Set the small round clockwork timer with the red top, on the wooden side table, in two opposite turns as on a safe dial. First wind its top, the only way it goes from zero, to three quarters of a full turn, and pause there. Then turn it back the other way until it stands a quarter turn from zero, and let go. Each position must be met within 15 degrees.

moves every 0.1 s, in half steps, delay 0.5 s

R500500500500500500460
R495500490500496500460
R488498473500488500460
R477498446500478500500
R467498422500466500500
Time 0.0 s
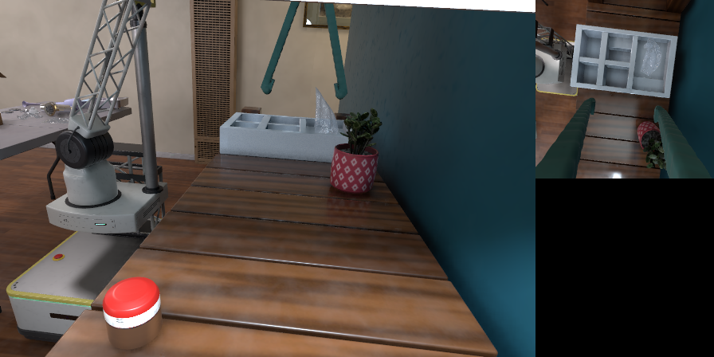C522 R528527491500600500600500490190e406436527

R458500399500458500460
R453498389498454500460
R451500383498452500460
R451500383496450502460
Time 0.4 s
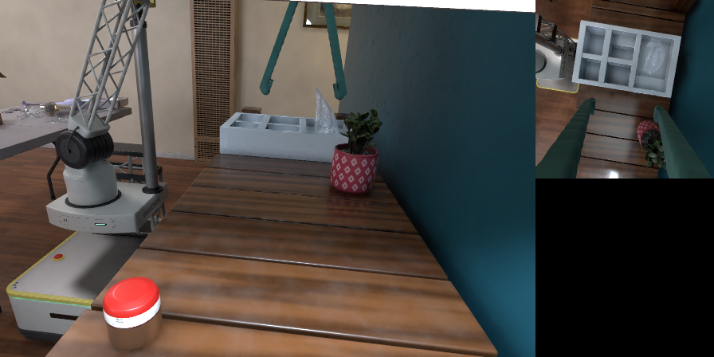C522 R526527485500600500600500499184e404436525

R453502383496450502465
R453500385496452502500
R449502383496452502500
R451504383496450502500
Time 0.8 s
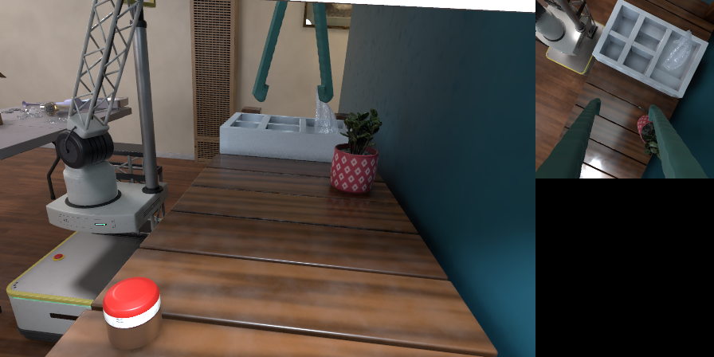C522 R517527463501600502595499532149e400435516

R451504383496450502500
R451504383496450502500
R451504385496452502500
R453506383496452502500
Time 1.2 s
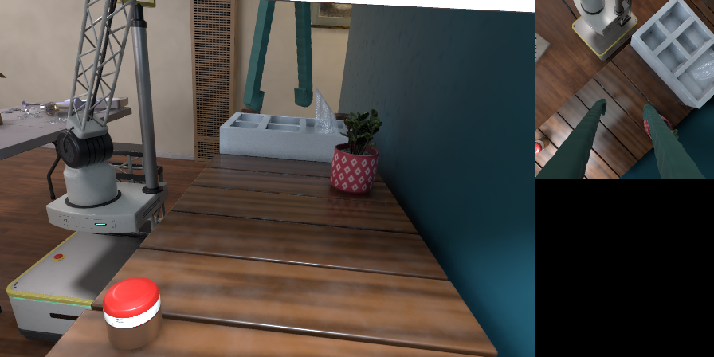C522 R507527438501600502577498564114e398437505

R453508383496450502500
R451506385496450502500
R453508385496450502500
R453510385496450502500
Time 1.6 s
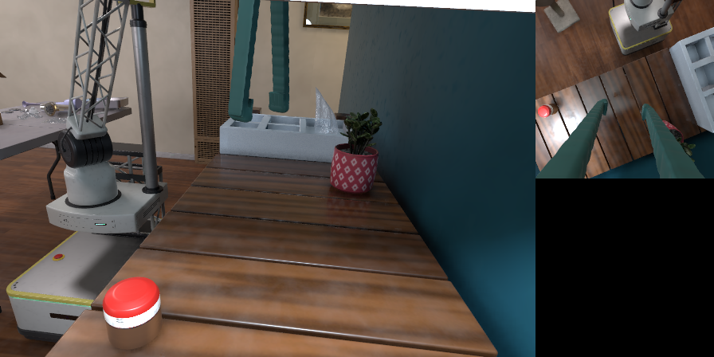C522 R496528413501600502548498587114e397441493

R453512383496452502500
R451512383496452500500
R451516385498450500500
R451518385498450502500
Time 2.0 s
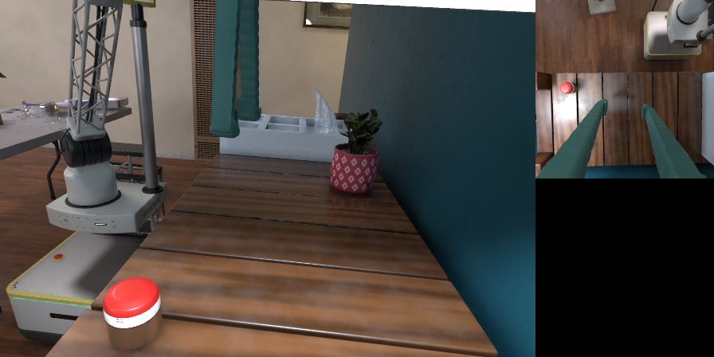C522 R486530389501600501513499599114e397447478

R455524385496450502500
R455526387496452502500
R457530393498454502500
R460536403498458502500
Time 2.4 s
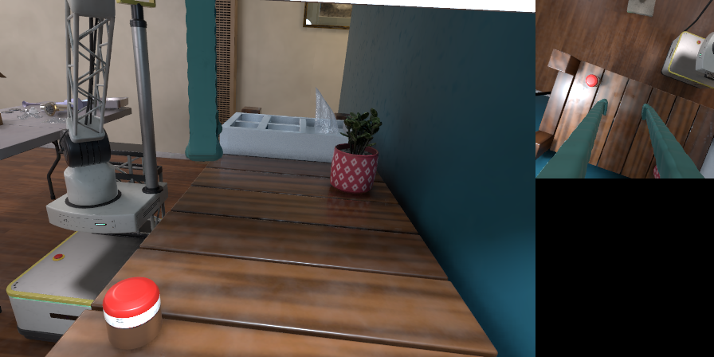C522 R476532364501600501477499597114e397457461

R469534426498464502500
R479530449498474502500
R490526467498484502500
R493516484498490500500
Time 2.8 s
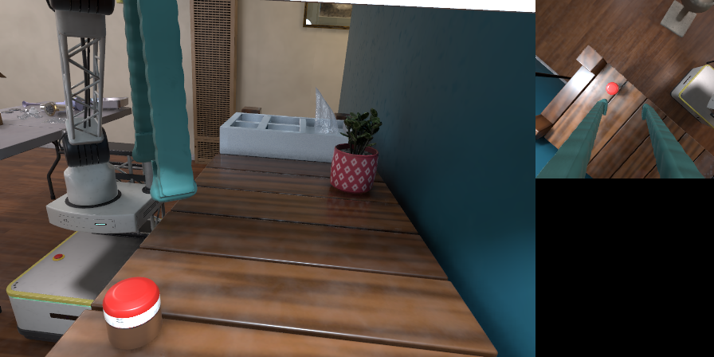C522 R466538340501600501444499583114e398473441

R496508496
hold
hold
hold
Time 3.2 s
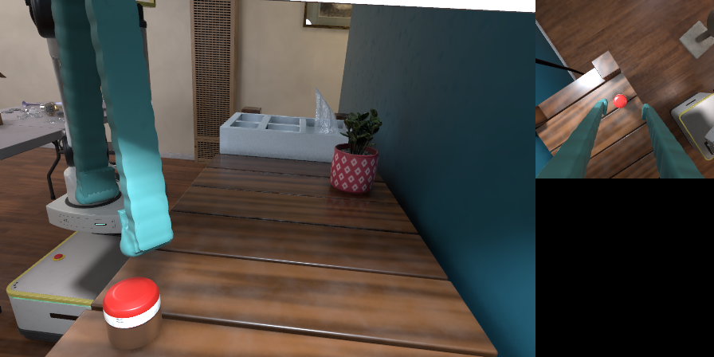C522 R461544328500600501428499570114e399483431

hold
R502500500
R508502497
R512508493
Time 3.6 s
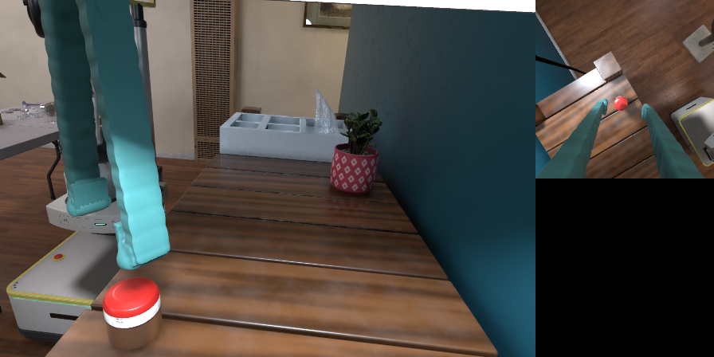C522 R461546327500600500427500568114e398482431

R515526491
R513542491500500500481
R508556493
R504558496500500500470
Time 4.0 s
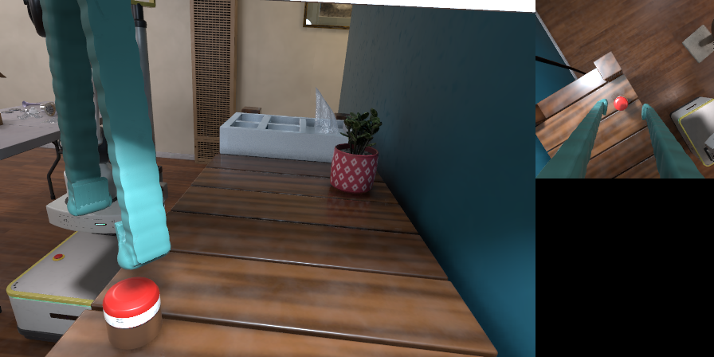C522 R461546327500600500427500568114e398483431

R502556498
R500550500498500500462
R498538500
R500528500498500498472
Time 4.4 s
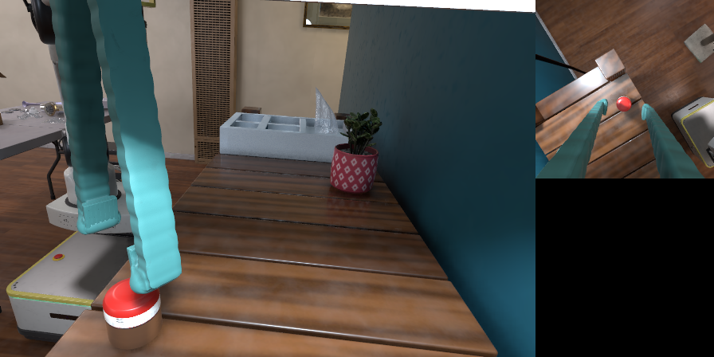C522 R464554325500600501427500568114e400485430

R500516500
R500506500498500500467
R500502500
R500504500
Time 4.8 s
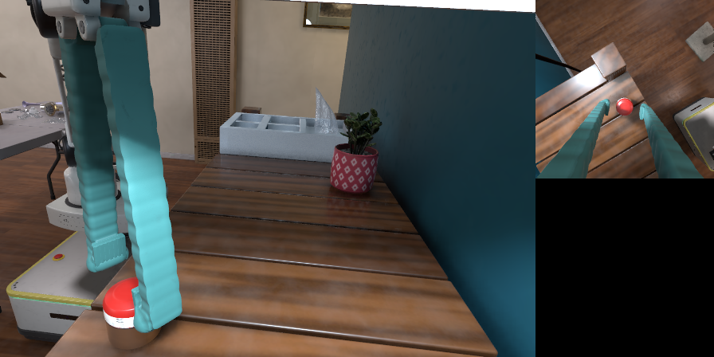C522 R464565325499600501427499568091e399481433

hold
hold
hold
R500510500
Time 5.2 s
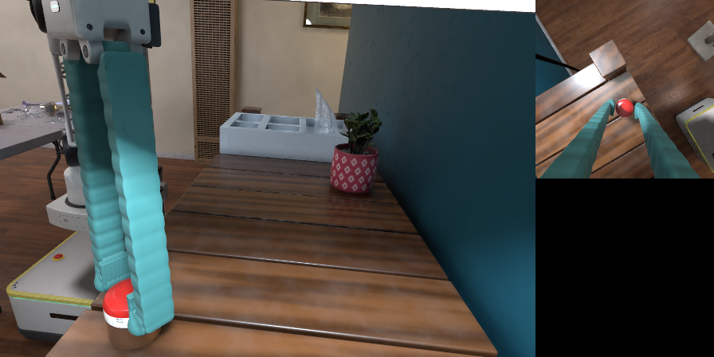C522 R464567325500600500427500568061e398480434

R500516500500502498500
R500516500500514498500
R500516500500532500500
R500516500500556500500
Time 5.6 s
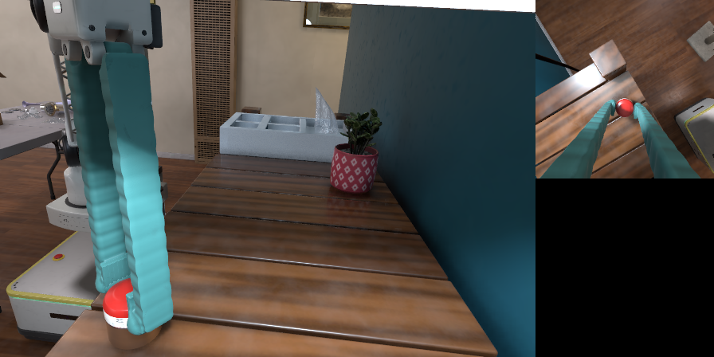C522 R464568325500600500427500568060e398480434

R500516500500576500500
R500516500500584500500
R500516500500586500500
R500516500500586500500
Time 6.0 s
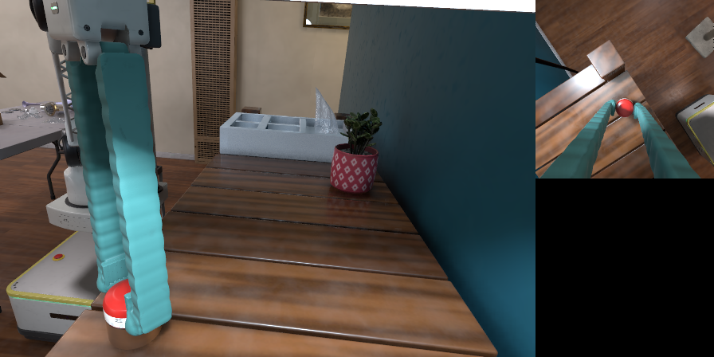C522 R464568325500600500435500576060e398479434

R498516500502584500500
R498516500502584500500
R498516500500586500500
R498516500500586500500
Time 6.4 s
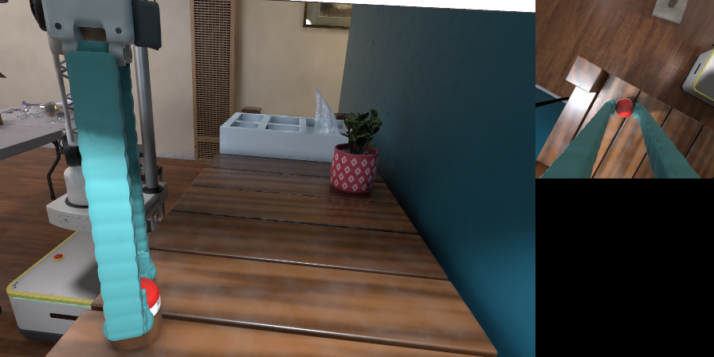C522 R464568325500600499487501599060e398479434

R500516500502586500500
R498516500502586500500
R498516500502586500500
R498516500502586500500
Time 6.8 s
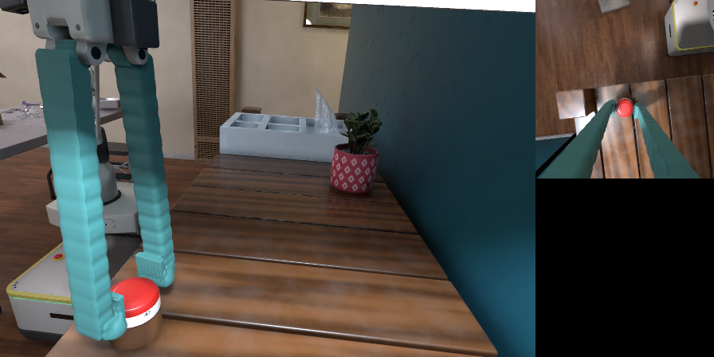C522 R464568325500600499547501588060e398479434

R498516500502586500500
R498516500500584498500
R498516500500584500500
R498516500500586500500
